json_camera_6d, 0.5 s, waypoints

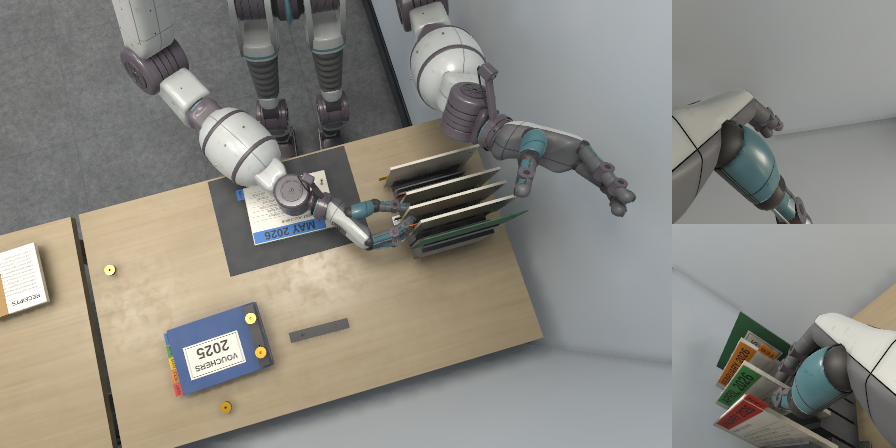R 149 -19 1055, 96 -27 6, 28 94 -19, 7, tips 21 44 154, 30 71 155, 6 72 155. L 335 -45 688, -6 71 -70, -100 -10 -1, 119, tips 21 14 152, 30 -130 154, 6 -130 154. Base. Camera 1189, 1 -19 -98
{"right": {"position": [0.149, -0.019, 1.055], "rotation": [0.006, -0.203, -0.979, 0.279, 0.941, -0.193], "gripper": 0.007, "thumb": [0.021, 0.044, 0.154], "index": [0.030, 0.071, 0.155], "middle": [0.006, 0.072, 0.155]}, "left": {"position": [0.335, -0.045, 0.688], "rotation": [0.077, -0.701, -0.709, -0.995, -0.099, -0.010], "gripper": 0.119, "thumb": [0.021, 0.014, 0.152], "index": [0.030, -0.130, 0.154], "middle": [0.006, -0.130, 0.154]}, "base": [0.000, 0.000, 0.000]}

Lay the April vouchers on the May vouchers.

{"right": {"position": [0.150, -0.018, 1.055], "rotation": [0.007, -0.203, -0.979, 0.279, 0.941, -0.193], "gripper": 0.000, "thumb": [0.024, 0.071, 0.143], "index": [0.030, 0.052, 0.148], "middle": [0.007, 0.062, 0.150]}, "left": {"position": [0.335, -0.045, 0.688], "rotation": [0.077, -0.701, -0.709, -0.995, -0.099, -0.009], "gripper": 0.119, "thumb": [0.021, 0.013, 0.152], "index": [0.030, -0.130, 0.154], "middle": [0.006, -0.130, 0.154]}, "base": [0.000, 0.000, 0.000]}
